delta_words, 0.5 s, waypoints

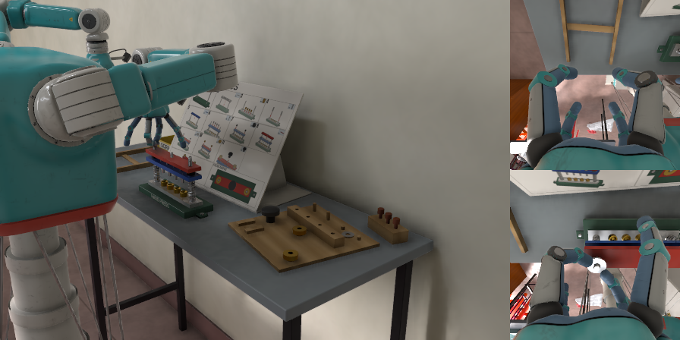R -264 376 1327, 0 100 1, -12 1 -99, 20, tips 0 -13 111, 75 0 122, 0 20 110, -76 0 121. L -448 288 1523, 0 100 0, 99 0 -12, 67, tips 0 40 123, 40 0 123, 0 -40 123, -41 0 123. Base. Camera 506, 0 32 95, 100 1 0

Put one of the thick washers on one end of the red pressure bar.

R right 1 down 15 close 15t500505497i500500500m500493496r500500500 L right 0 close 1t500500500i501500500m500500500r500500500
